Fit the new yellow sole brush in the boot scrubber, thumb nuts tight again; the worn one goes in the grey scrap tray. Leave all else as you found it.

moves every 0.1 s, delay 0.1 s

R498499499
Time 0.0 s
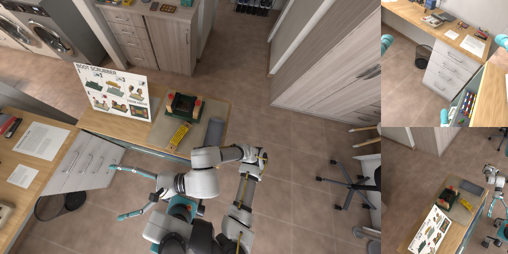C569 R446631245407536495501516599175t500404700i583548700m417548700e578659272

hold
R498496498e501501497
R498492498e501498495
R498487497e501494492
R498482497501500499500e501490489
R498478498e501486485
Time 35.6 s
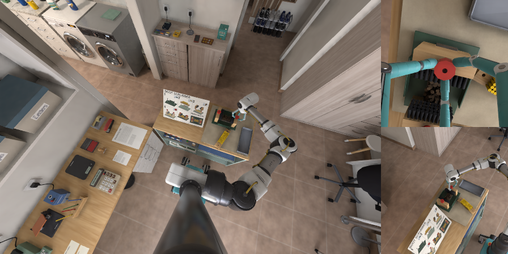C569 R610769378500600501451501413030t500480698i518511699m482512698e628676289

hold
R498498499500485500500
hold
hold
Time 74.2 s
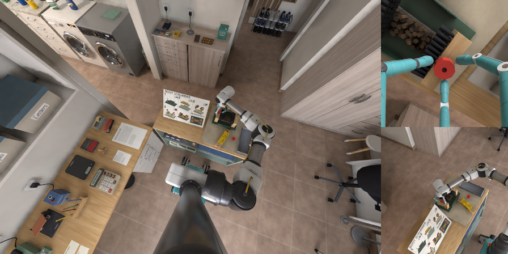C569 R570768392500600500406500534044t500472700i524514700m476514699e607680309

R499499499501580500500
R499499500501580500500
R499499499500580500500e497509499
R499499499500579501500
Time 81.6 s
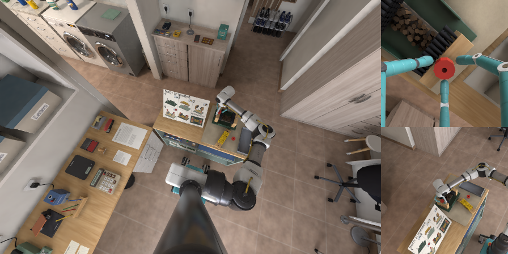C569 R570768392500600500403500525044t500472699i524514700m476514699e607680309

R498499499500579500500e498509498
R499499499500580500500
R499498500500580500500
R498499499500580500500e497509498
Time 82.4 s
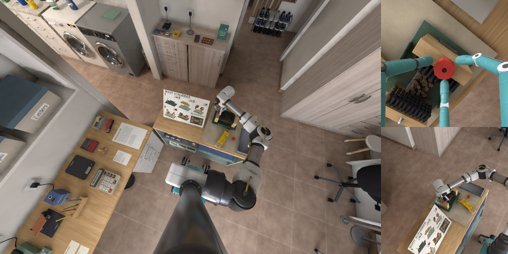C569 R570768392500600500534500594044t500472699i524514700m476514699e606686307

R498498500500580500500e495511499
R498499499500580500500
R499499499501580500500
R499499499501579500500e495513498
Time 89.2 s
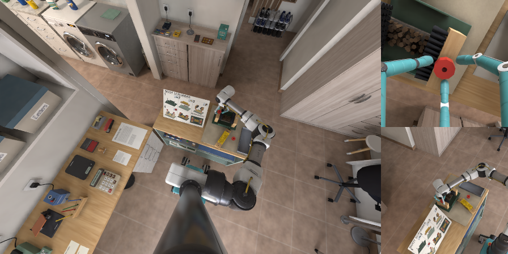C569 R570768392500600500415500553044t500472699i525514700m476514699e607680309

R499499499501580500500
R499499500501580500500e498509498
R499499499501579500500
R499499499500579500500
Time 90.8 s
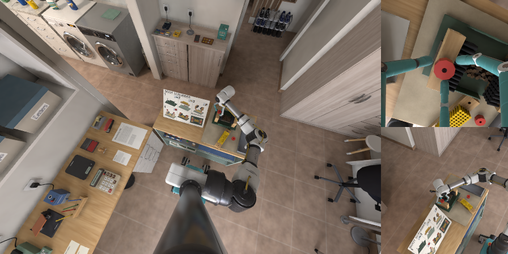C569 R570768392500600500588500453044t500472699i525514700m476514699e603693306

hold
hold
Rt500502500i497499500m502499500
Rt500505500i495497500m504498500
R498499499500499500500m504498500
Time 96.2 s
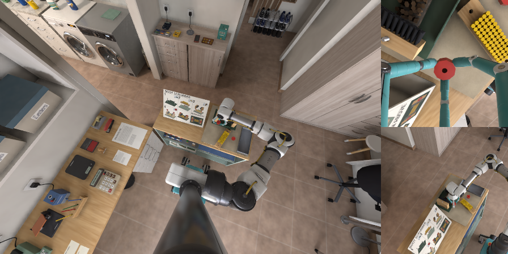C569 R565765362501600500464500407029t500479698i518510699m482511698e624673296

R495562478499527500500t500512497i481489493m517490494
R496557485500520500500e496531491
R497549491500513500500e495525494
R498537495501508500500
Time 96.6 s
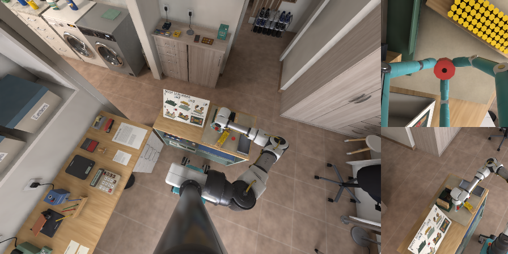C569 R563783355500600499440500420030t500479699i518510699m482511699e624684292

R499527497
R499518499
R499512500
R498507499
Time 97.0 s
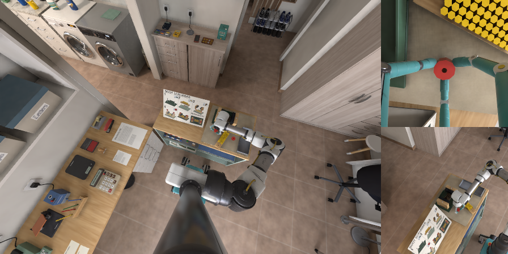C569 R563792354500600500436500423030t500479699i518510699m482511699e622689291

hold
R499501499
hold
hold
hold
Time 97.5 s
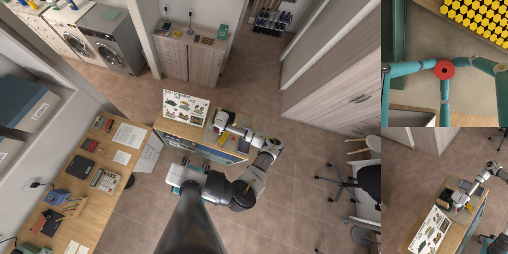C569 R563794354500600500436500423030t500479699i518510699m482511699e622690291

hold
Rt500507498i490494497m509495497
Rt500499500i500500501m500500501
Ri501500500m499500500
Rt500498500i501501500m499501500
Rt500498500i501501499m499501499
Rt500497500i502501500m498501500
Rt500492500i508504500m493504500
Rt500486500i512507500m488507500
Rt500483500i515509500m485509500
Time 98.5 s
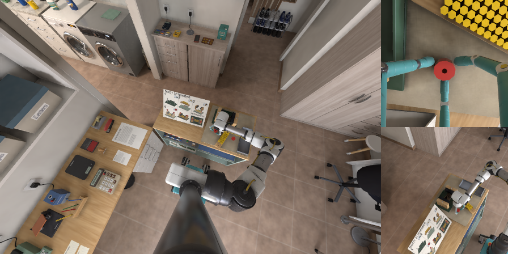C569 R563794354500600500436500423041t500473699i523513699m477513699e622690291

Rt500483501i515509500m484509501
Rt500483501i515509500m485509501
Rt500486500i513508500m487507500
Rt500492500
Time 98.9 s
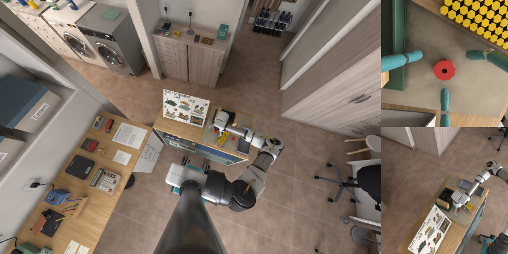C569 R563794354500600500436500423087t500449700i543524699m457525700e622690291

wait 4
R498498499
hold
R499497499
R499492500
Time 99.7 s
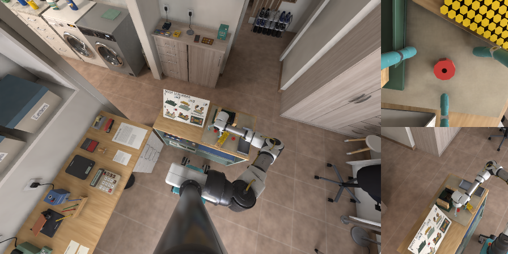C569 R563794354500600500436500423104t500441700i550529699m450529699e622690291

R499482500
R499471501503504499500
R499462504507510498500
R499459509514520497500
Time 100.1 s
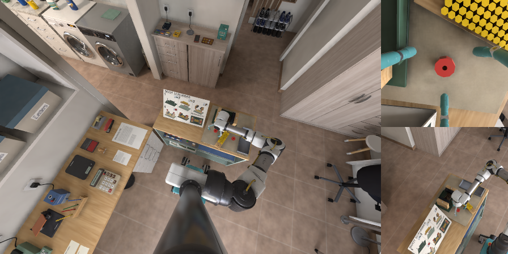C569 R563790354500600500435500424104t500441700i550529699m450529699e623689291

R500460516521530497500
R499466520526537498500
R500471523530540500500
R499474525532541503500
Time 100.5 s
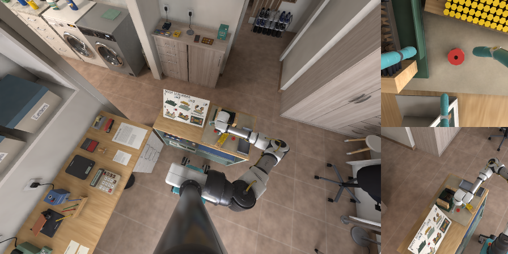C569 R564778360506598517418515444104t500441700i550529699m450529699e626687287

R499477526534540506500
R500479527535539509500e496531483
R500479529536538512500
R501479530536535513500
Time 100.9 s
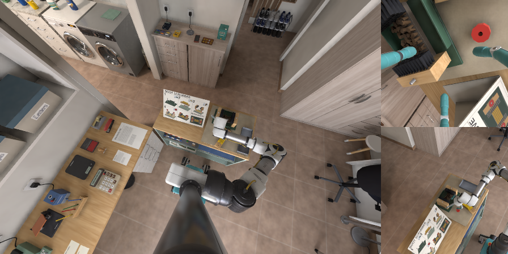C569 R565771370515588544403522489104t500441700i551529699m450529699e625695283

R501478532534530514500
R500480528527522512500
R500486519518514508500
hold
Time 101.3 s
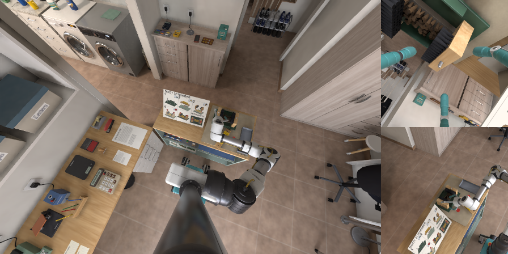C569 R566763381523572566404506528104t500441700i550529699m450529699e622705280

hold
hold
hold
hold
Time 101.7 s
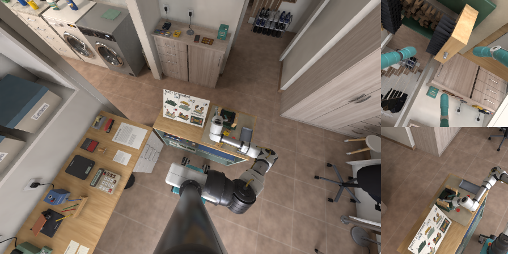C569 R567761383525567570406500534104t500441700i551529699m450529699e621707279

hold
R500512505
R502524511
R504537516
R505541518e491509502
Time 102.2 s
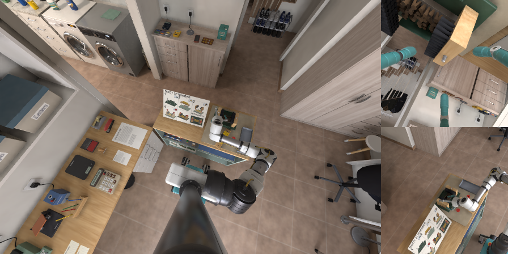C569 R567765385525567570406500534104t500441700i551529699m450529699e620708279

R505538515
R504532513
R503524510
R502519508
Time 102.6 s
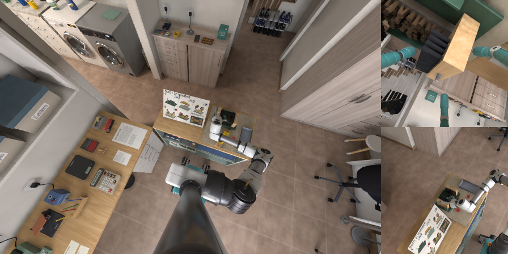C569 R569777390525567570406500534104t500441700i551529699m450529699e617711280

hold
R500506502
hold
hold
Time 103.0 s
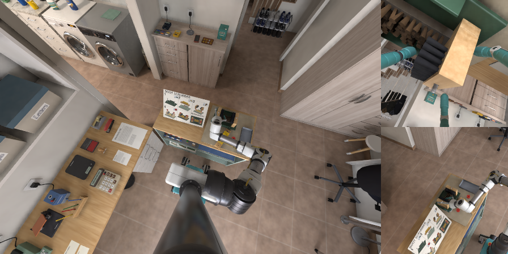C569 R570781392525567570406500534104t500441700i551529699m450529699e615713280

hold
Rt500514500i490494500m512493500
Rt500518500i480488500m520489500
hold
Rt500513499
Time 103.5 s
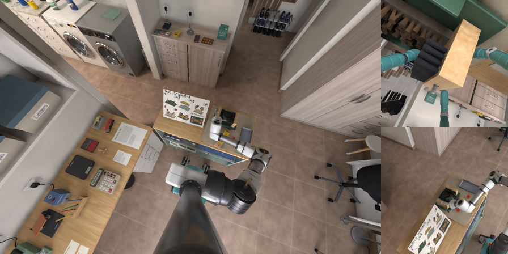C569 R570781392525567570406500534080t500452700i540523700m461523699e615713280

Rt500518498i494495500m506495500
Rt500524497i493493500m507492500
Rt500527495i491490498m508489499
Rt500527495i491487497m508486498
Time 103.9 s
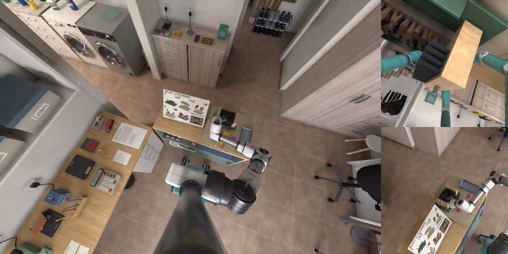C569 R570781392525567570406500534068t500455700i532521700m468521700e615713280

Rt500527495i491484496m508483497
Rt500527495i491480496m509480496
hold
hold
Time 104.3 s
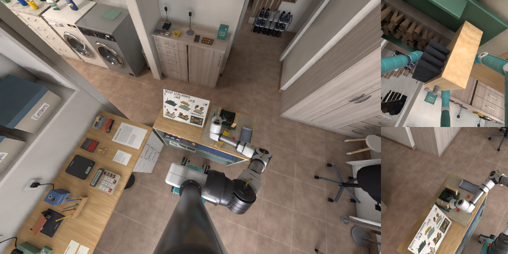C569 R570781392525567570406500534067t500455700i531520700m469520700e615713280

hold
R497486500
R497475500
R497463500
R497458500
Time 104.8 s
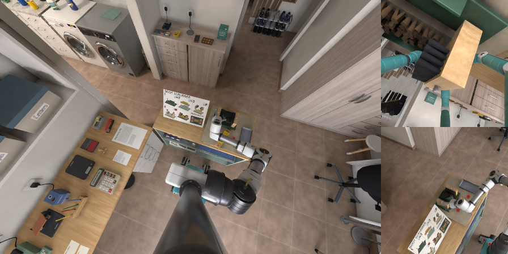C569 R570779392525567570406500534067t500455700i531520700m469520700e615712280

R497456500e511482506
R497455500
R497455500
R497455500
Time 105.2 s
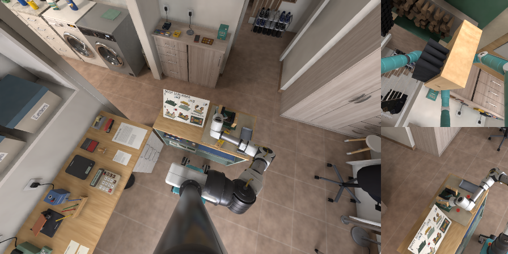C569 R570768392525567570406500534067t500455700i531519700m469520700e618708282

R495454497500499499500
R493454491
R486464475500498499500
R478475458500497500500e510496489
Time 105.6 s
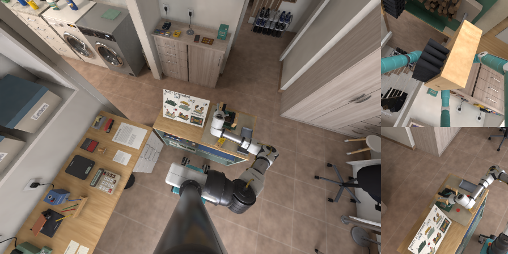C569 R569754391525567570406500533067t500455700i531519700m469520700e620703283

R470487443500496500500e507504485
R466494436500495500500e506509482
R465504435500495500500e503515481
R466514437500495500500e500519480
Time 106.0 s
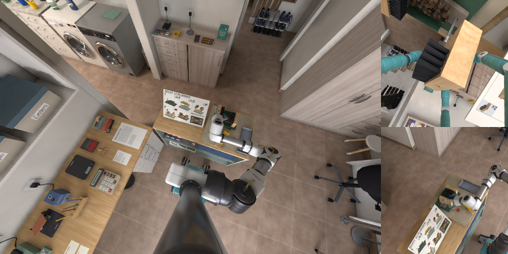C569 R561749377522567571405500530067t500455700i531519700m469520700e623703280

R470531444500495500500
R475545453500495500500
R481557464500495500500
R486563473500495500500e497521475
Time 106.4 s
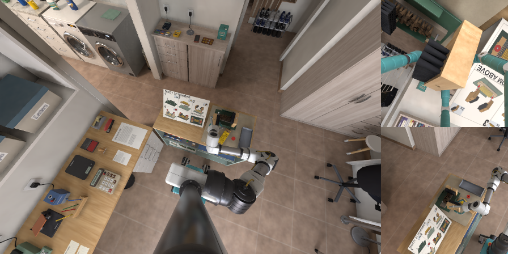C569 R552756360518567572403500525066t500455700i531519700m469520700e622710274

R491561482e496517480
R494554489e496513485
R497537494
hold
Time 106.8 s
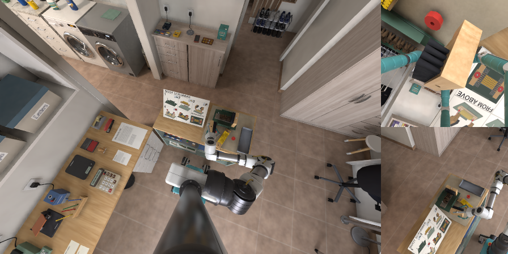C569 R549775354516567573402500521066t500455700i531519700m469520700e620717268

hold
hold
hold
hold
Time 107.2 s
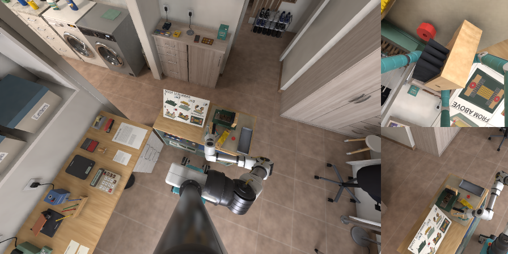C569 R548781353515567573402500520066t500455700i531519700m469520700e619718267

R499504499
R500509499
R500512498
R500510498
R499506499
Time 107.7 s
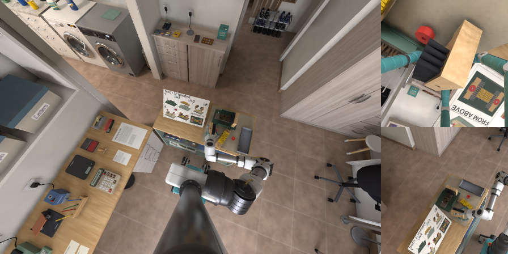C569 R549783353515567573402500520066t500455700i531519700m469520700e619719266

hold
hold
hold
Rt500486500i512507500m488507500
Rt500472499i522513500m478513500
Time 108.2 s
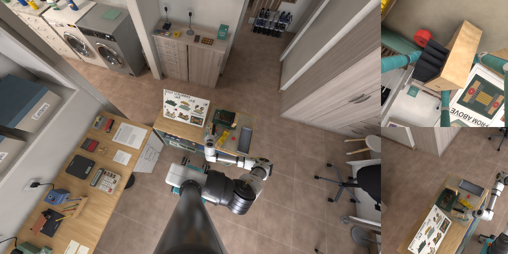C569 R549784353515567573402500520066t500455700i531519700m469520700e619719266

Rt500472498i524514500m476514500
R499500499t500486498i514508499m488507499
R499499499t500506500i498498499m502498499
Rt500511501i493495500m507495500
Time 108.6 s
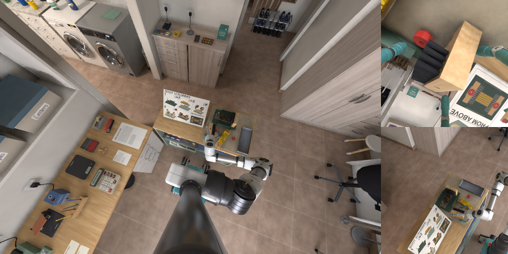C569 R549785353515567573402500520121t500427698i554533700m446533700e619719266

Rt500510501i493495500m506495500
hold
hold
hold
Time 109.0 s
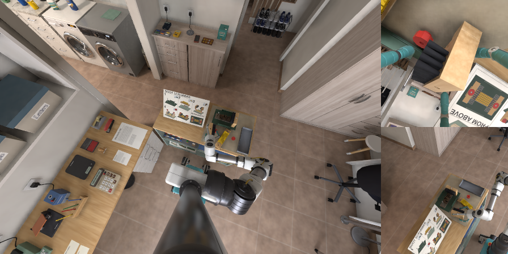C569 R549785353515567573402500520100t500439699i547527699m453527699e619719266

R498489495t500503500i504502500m496502500
R497478490
R496468485e508493497
R496465483e508493498
R495464483e508493499
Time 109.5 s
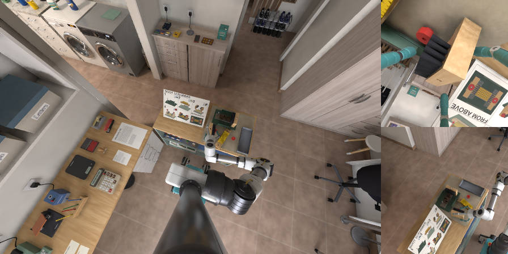C569 R548780351515567573402500520104t500442699i550529699m450529699e620719265

R495464483501501500500e506495498
R495462483501503502500e505496497
R498461484502507506500e505498494
R507458490504516516500e507499487
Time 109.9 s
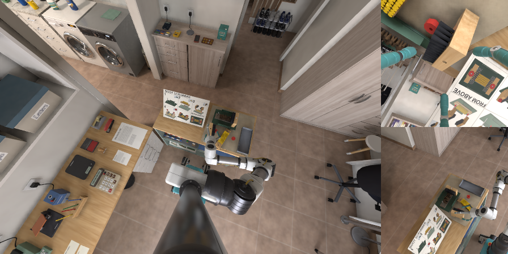C569 R547769346515567573402499521104t500442699i551529699m449529699e621717265

R517456497506526526500e510499479
R528459505508534535500e512499472
R534465512509540540500e513500468
R538476516510542543500e511500466
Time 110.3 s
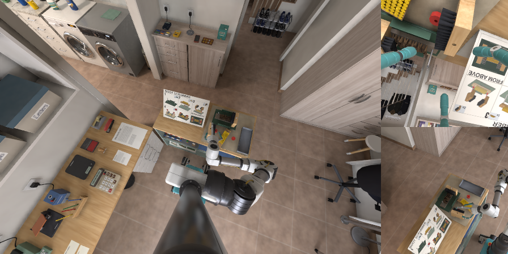C569 R551757344516567573411477540104t500442699i551529699m449529699e623717261

R539482518511543544500e509501466
R539488518511544544500e507503466
R539492518512544544500e503505468
R538495518512544544500e500507470
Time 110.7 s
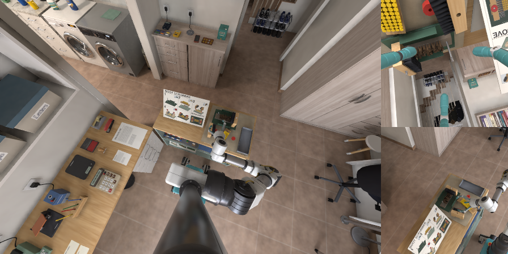C569 R563750349518567572456440567104t500442699i551529699m449529699e626717252

R537497518512544544500e498509471
R537498517513544544500e495511473
R537499517513544544500e492513475
R537501517513544543500e488516477
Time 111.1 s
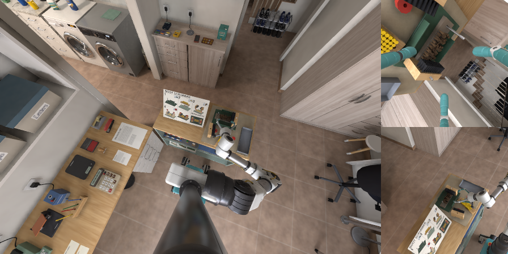C569 R575749355520567571520426564104t500442699i551529699m449529699e625720244

R538503518513544543500e484518479
R539506518514544543500e480521480
R540510519514545543500e476524482
R542516519515545543500e471527484
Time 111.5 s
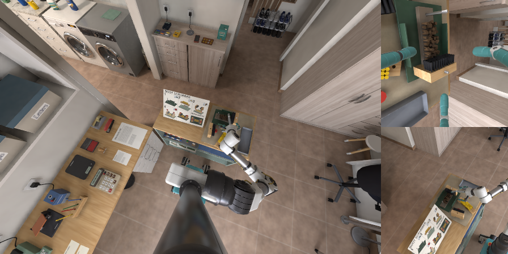C569 R587750360522567571575442532104t500442699i551529699m449529699e620726238

R543521520515544542500
R541525518513539538500
R536526516511532531500
R525520510508522520500
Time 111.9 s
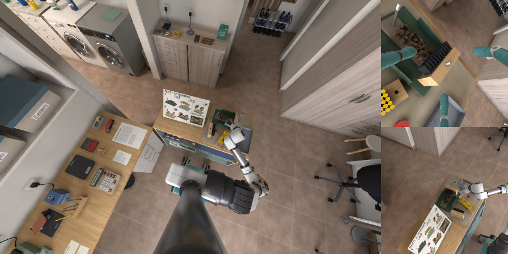C569 R600756367524567570597481486104t500442699i551529699m449529699e610734234

hold
hold
R501500500501502501500
hold
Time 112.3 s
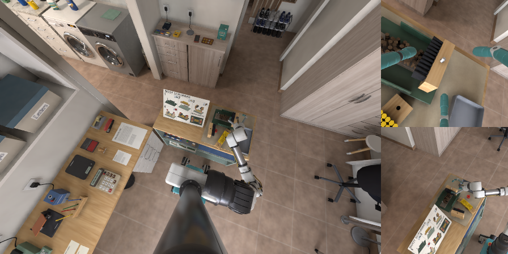C569 R607761369525567570594499467104t500442699i551529699m449529699e604738233

hold
R500511506
R502523511e497501503
R504536517e494503505
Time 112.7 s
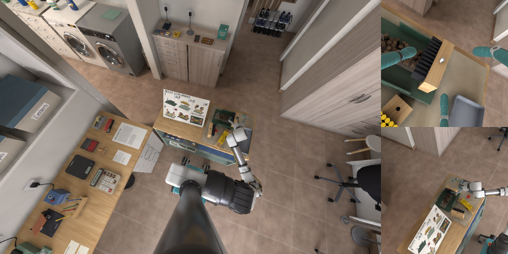C569 R607762369525567570594500466104t500442699i551529699m449529699e604739234

R505540519e493504507
R505537517
R504531514
R503524511
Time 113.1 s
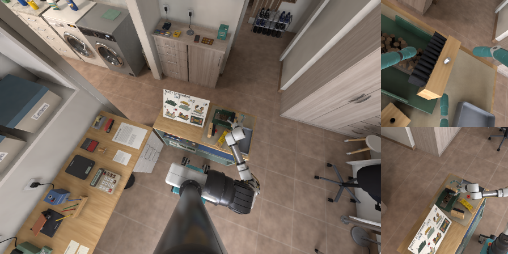C569 R609773375526567570594499466104t500442699i551529699m449529699e602740236

R502519508
hold
R499506502
hold
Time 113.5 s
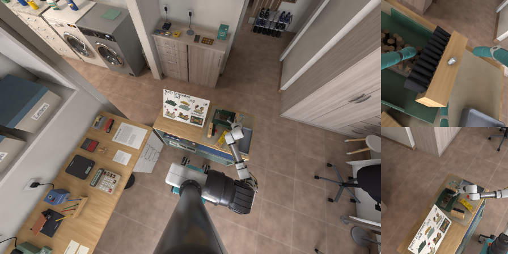C569 R610780378525567570594499466104t500442699i551529699m449529699e599741238

hold
hold
hold
Rt500518500i480489500m520489500
hold
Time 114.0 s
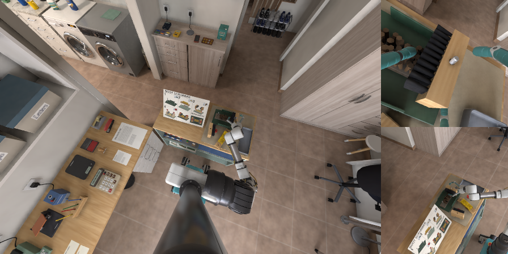C569 R610781378525567570594499466104t500442699i551529699m449529699e599742238

hold
Rt500511500i493495500m507495500
Rt500517499i493492500m507493499
Rt500522498i492489499m508490498
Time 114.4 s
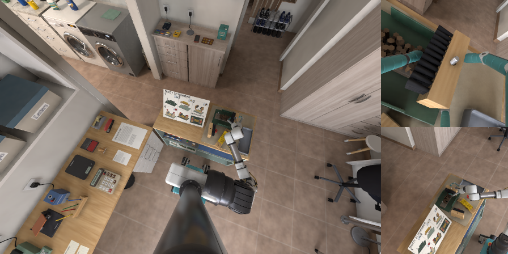C569 R610781378525567570594500466069t500455700i532521700m468521700e599742238

R500499499500500500500t500525497i491486499m509487498
Rt500527495i491483497m509485497
Rt500527495i491481496m509482497
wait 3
R500486500
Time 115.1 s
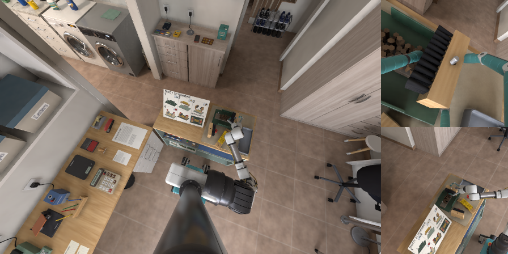C569 R610781378525567570594500466067t500455700i531520700m469520700e599742237

R500474500e510494503
R500462500e513492505
R499458499e515491506
R499456499e514491507
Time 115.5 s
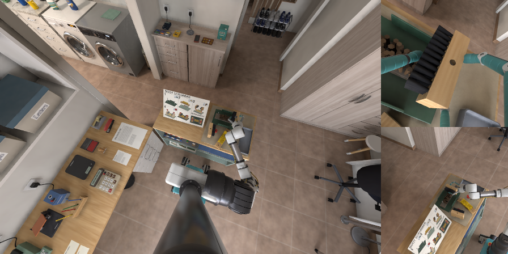C569 R610775378525567570594500466067t500455700i531520700m469519700e601741238

R499456499e513491508
R499456499e512491510
R501457499e513491510
R509462500500499500500
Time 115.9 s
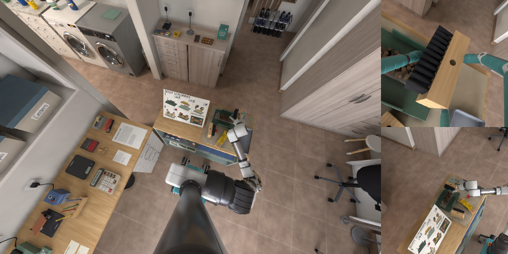C569 R610762378525567570594500466067t500455700i531520700m469519700e605738241

R520470501500497500500
R535489502500493500500
R549509503500490500500
R560525504500488500500e535472480
